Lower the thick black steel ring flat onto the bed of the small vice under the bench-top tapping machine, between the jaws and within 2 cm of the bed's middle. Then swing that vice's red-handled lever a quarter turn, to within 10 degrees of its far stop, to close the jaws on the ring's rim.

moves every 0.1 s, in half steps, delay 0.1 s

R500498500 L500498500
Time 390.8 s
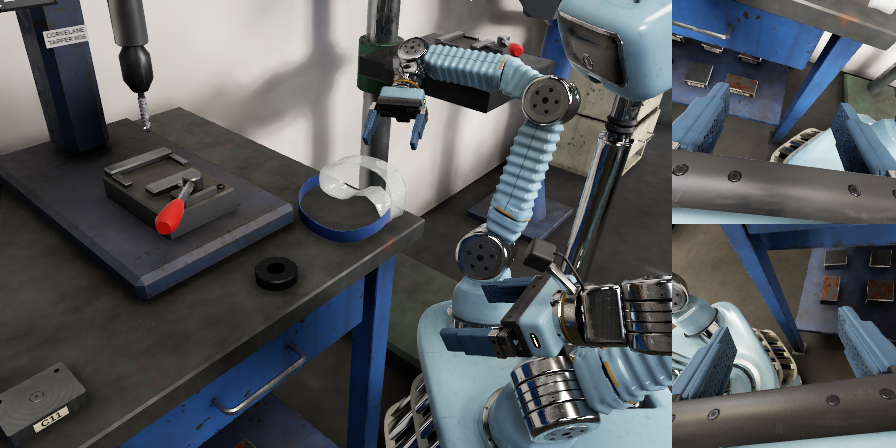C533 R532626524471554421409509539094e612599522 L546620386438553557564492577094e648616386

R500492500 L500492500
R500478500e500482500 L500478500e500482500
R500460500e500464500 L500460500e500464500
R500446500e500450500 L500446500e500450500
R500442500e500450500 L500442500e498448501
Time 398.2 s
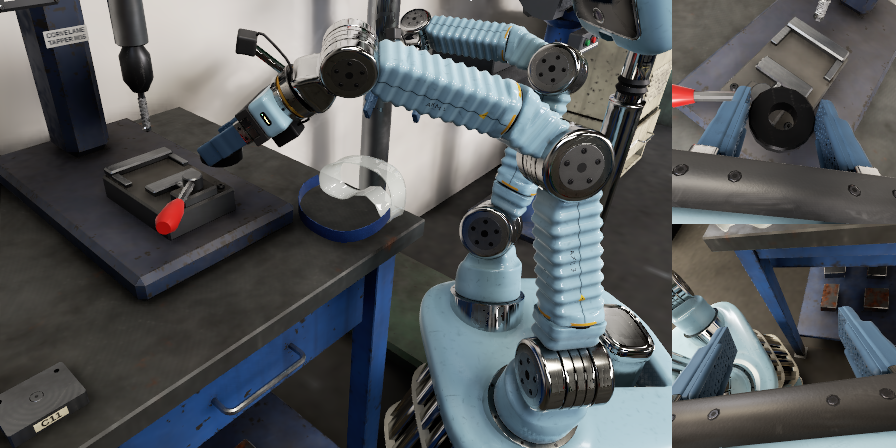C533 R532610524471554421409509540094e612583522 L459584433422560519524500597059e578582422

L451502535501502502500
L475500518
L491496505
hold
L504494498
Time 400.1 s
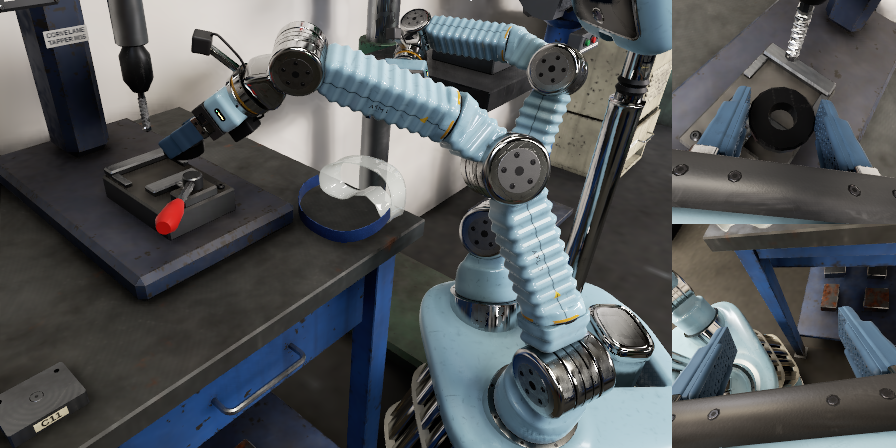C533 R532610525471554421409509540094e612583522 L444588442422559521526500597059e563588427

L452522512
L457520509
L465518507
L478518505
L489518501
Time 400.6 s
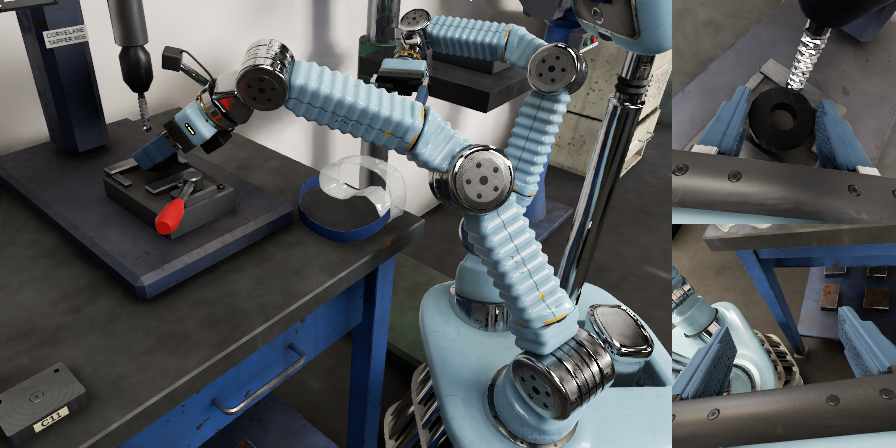C533 R532610524471554421409509540094e612583522 L433594444422559520525500597059e552594429

L499518498
L504516498
L504510498
L502506499
hold
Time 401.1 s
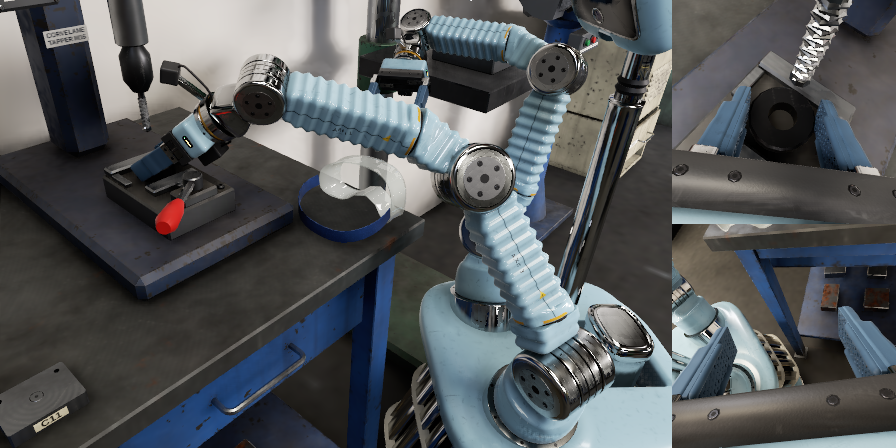C533 R532610524471554421409509539094e612583522 L432598444421558520525500597059e553594430

hold
L504500498502500499510
hold
hold
hold
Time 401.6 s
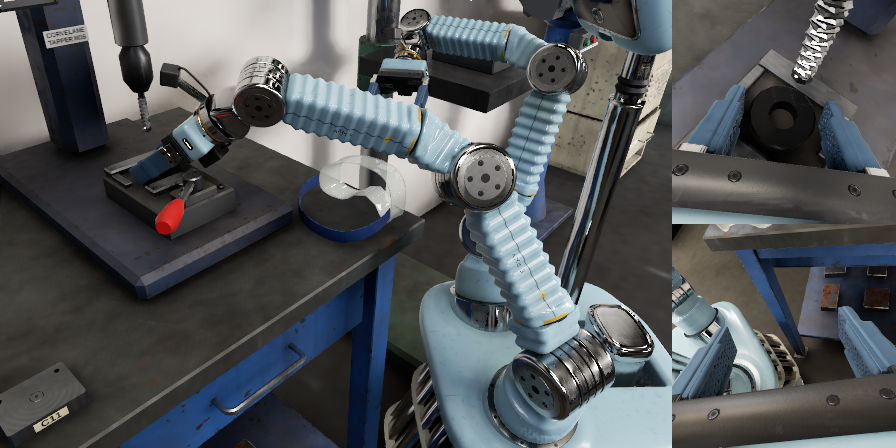C533 R532610524471554421409509539094e612583522 L432599444422558521525499597069e553594430

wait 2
L507486496
L518472495498502501500
L534454491488510502500
L545446487477518503500
L549446481470522503500
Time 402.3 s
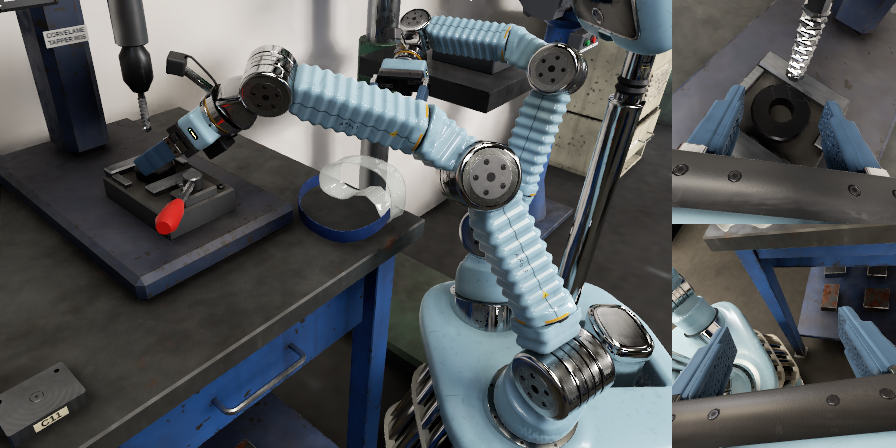C533 R532610524471554421409509539094e612583522 L436594444422559521529504596069e554592429

L546456476468524504487
L538464466468526504500
L534474457468528504500
L526482447468528504500
L524488442466528504500e514484458
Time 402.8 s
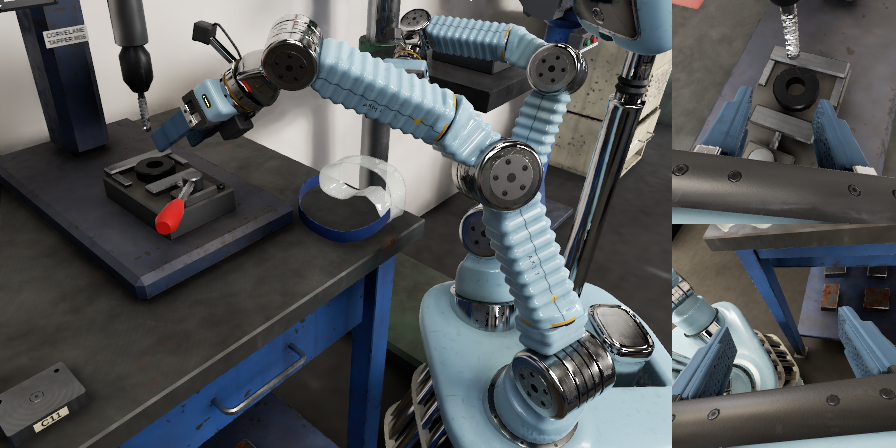C533 R532610524471554421409509539094e612583522 L445585436424562521547529583056e559588424

L520492440469528505500
L519494438469528505500
L518496436468528504500
L520498435468526504500
L518498436468526504500
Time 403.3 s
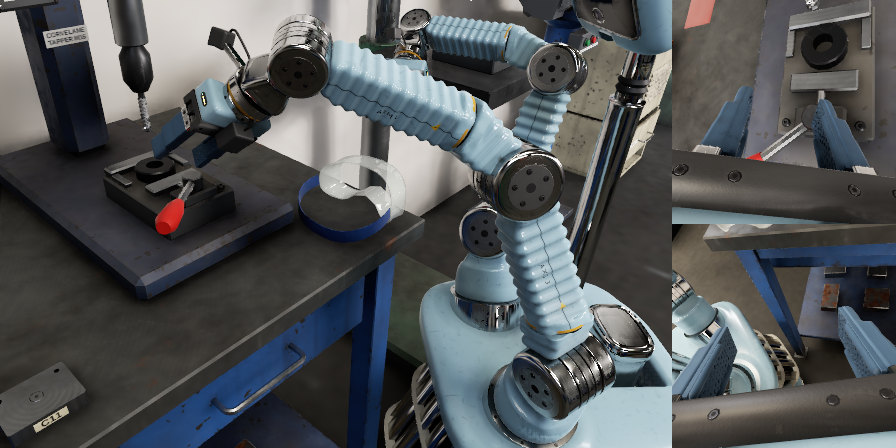C533 R532610524471554421409509539094e612583522 L450584422427565521562551559056e562585414

L519502438469528505500
L517504439469530505500
L517506439471528504500
L517508439470528503500
L516510441470528503500
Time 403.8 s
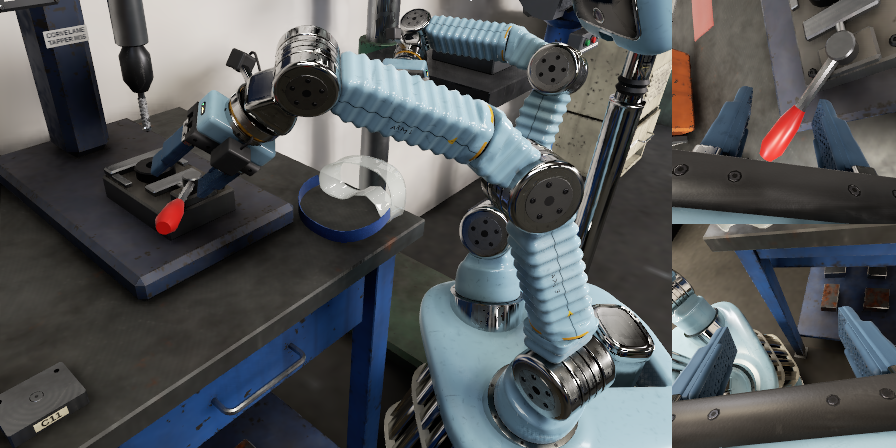C533 R532610524471554421409509539094e612583522 L453586408429567521570565529056e565584406

L511516444468530504500
L502524453471528504500
L483536473477524503500
L469542489483516502500e474510511
L465540503489510501500e468512526
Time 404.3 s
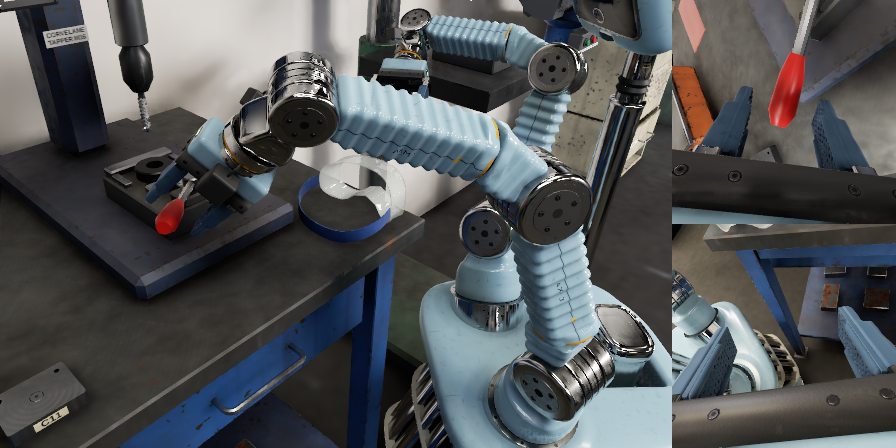C533 R532610524471554421409509540094e612583522 L453592398432570521571570497056e565584400

L475528504494506501500
L487512505
L496502502
hold
L502496499500500500469
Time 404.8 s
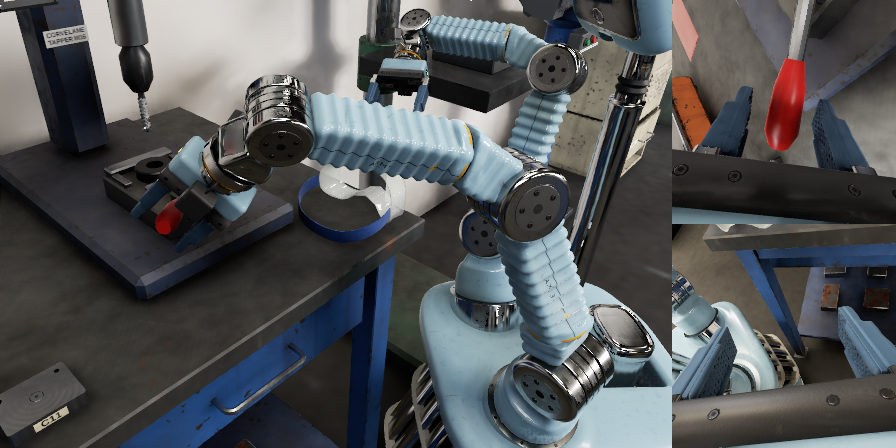C533 R532610524471554421409509539094e612583522 L448597398432571520571570491056e560585404

hold
L502498499
hold
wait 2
L513498500504492500496
L528498501511484499500
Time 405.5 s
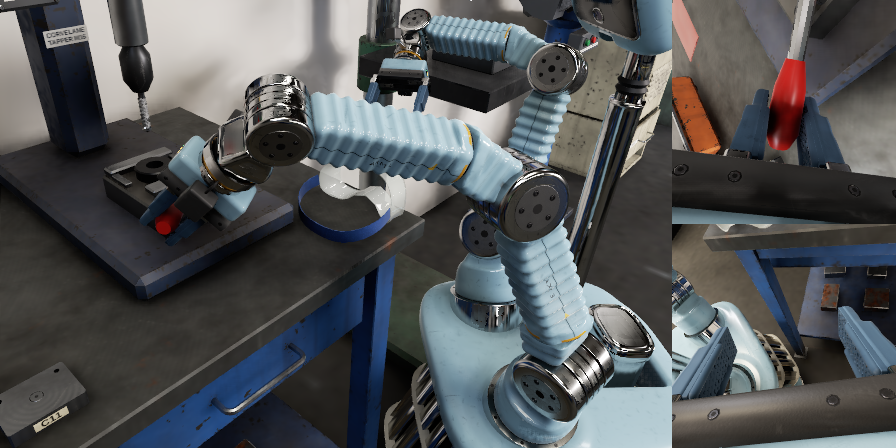C533 R532610524471554421409509539094e612583522 L448597398433571520571570491029e560585404

L548498504516476496500
L559498509521472493500
L564502514523468492507
L563502521525468491500
L561504524527468490500
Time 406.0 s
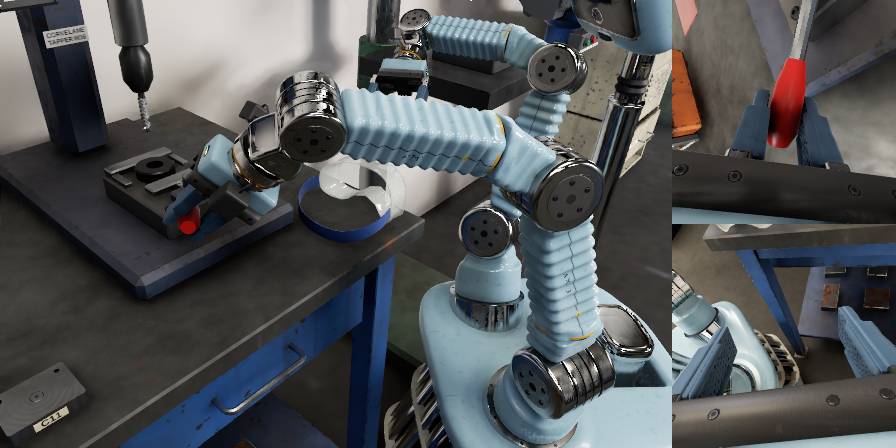C533 R532610524471554421409509539094e612583522 L456596399430570516571569514028e572581405

L556504529528468492500
L552506534528468492500
L549506537528468492500
L544506540528468489500
L540506542529470491500
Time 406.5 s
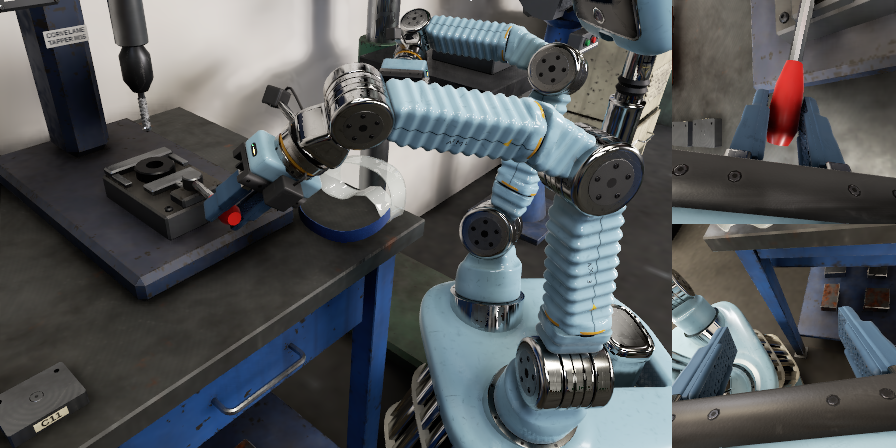C533 R532610524471554421409509539094e612583522 L467596404428569510565561546029e585579411

L537508544529470491500
L533508546528470494500
L528508548530468493500
L524508549530470493500
L520510546528472494500
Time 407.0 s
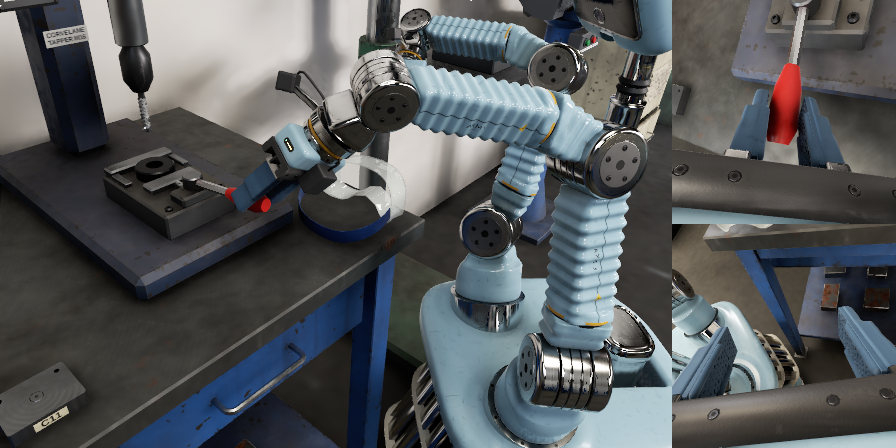C533 R532610524471554421409509539094e612583522 L475595411428569506550546573029e591581423

L517508545527474495500
L513508545527474495500
L512506544527474495500
L509506543527474495500
L507502544526474498500
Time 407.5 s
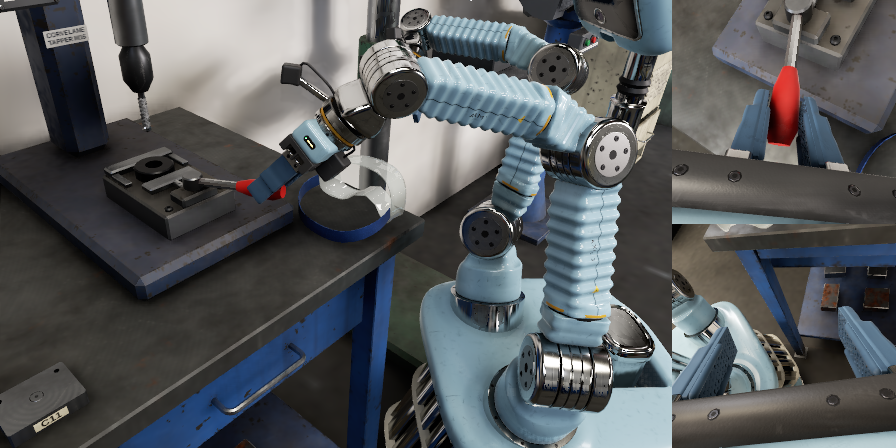C533 R532610524471554421409509540094e612583522 L478595418429570503532528591028e592584433

L505502543526474498500
L503502544527476499500
L501504540522480499500
L502502533518484500500
L500502525
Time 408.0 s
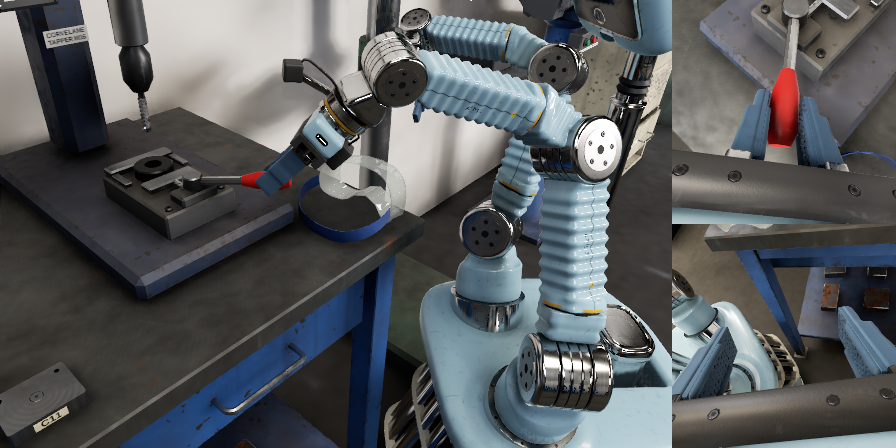C533 R532610524471554421409509540094e612583522 L479595425429570501512511599028e591587440

hold
hold
L500502513503500501500
hold
hold
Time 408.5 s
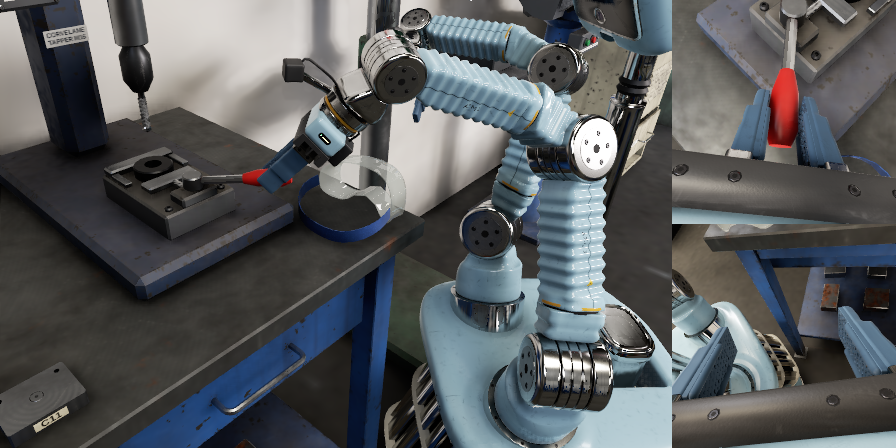C533 R532610524471554421409509540094e612583522 L479595426429570500507507600028e591588442

L501498502500500500500
hold
hold
hold
L502498499
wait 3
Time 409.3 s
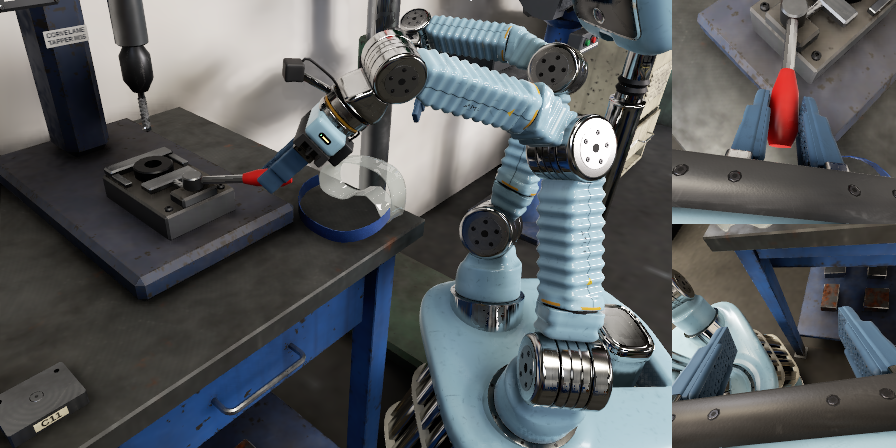C533 R532610524471554421409509539094e612583522 L479595426429570499507507600028e591588442

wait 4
L501498497500500500524
hold
hold
L504496498
L504494498500500500523
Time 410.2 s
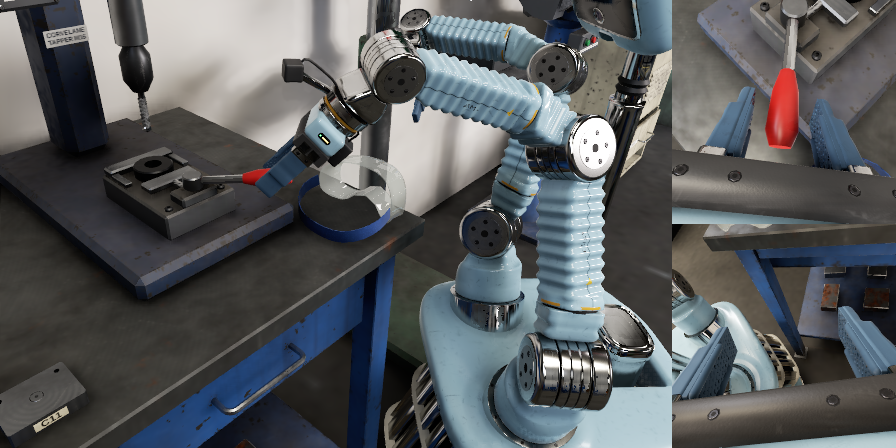C533 R532610525471554421409509539094e612583522 L479595426429570499507508599052e591588442

L509486504500506500500
L517476511496510500528
L532456508488516499500
L540440499480520501500
L546428484478524501500
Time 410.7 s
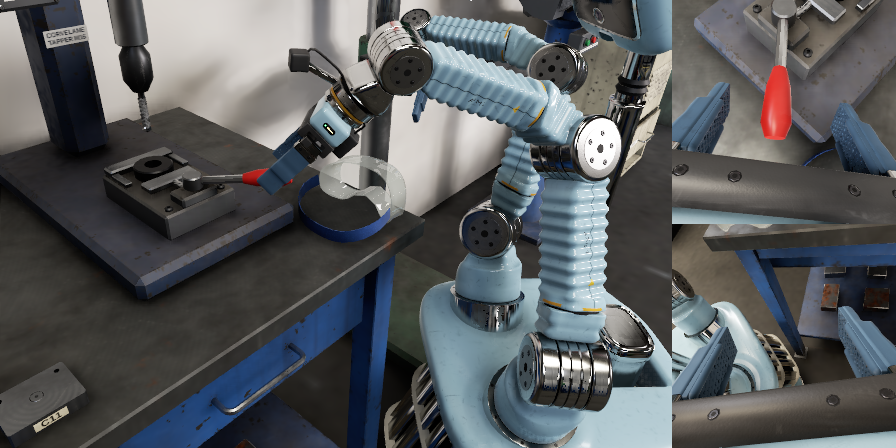C533 R532610525471554421409509539094e612583522 L482591428429571501512511599094e593587441

L546426480475524500500
L541436478478522501500
L533450485482518500500
L519472490491510500500
hold
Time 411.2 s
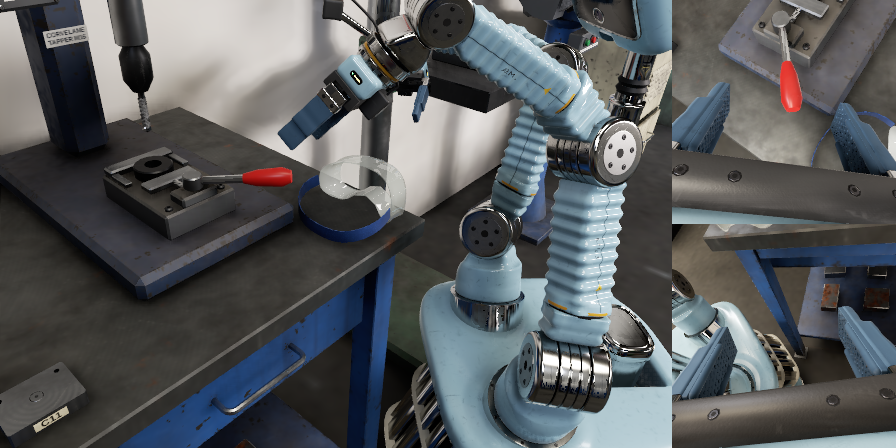C533 R532610524471554421409509539094e612583522 L491576424429570501529528591094e595584433

L501496497
hold
hold
hold
hold
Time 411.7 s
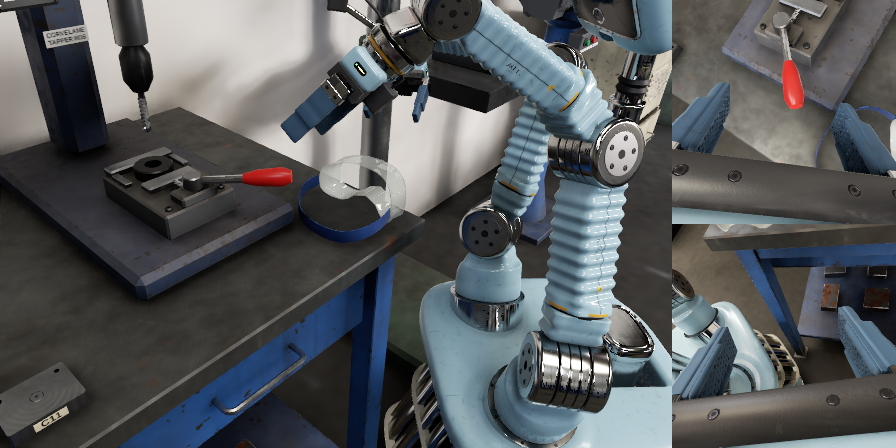C533 R532610524471554421409509539094e612583522 L492575424429570501531530590094e595583432

hold
hold
hold
hold
hold
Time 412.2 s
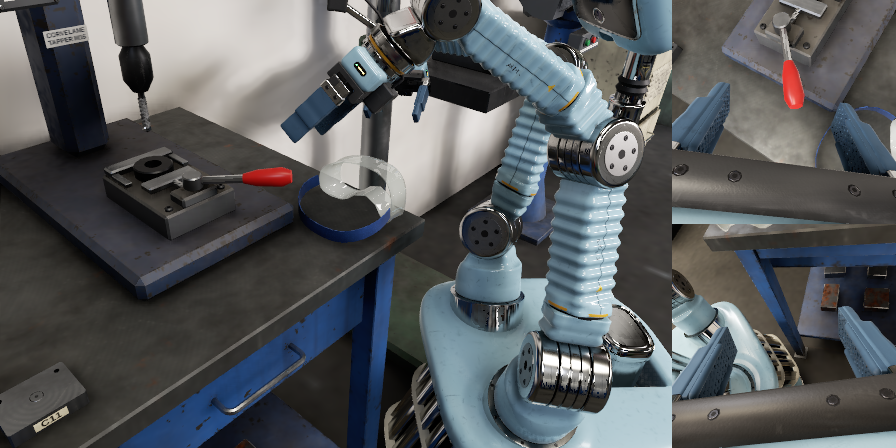C533 R532610524471554421409509539094e612583522 L492575424429570501531530590094e595583432

done
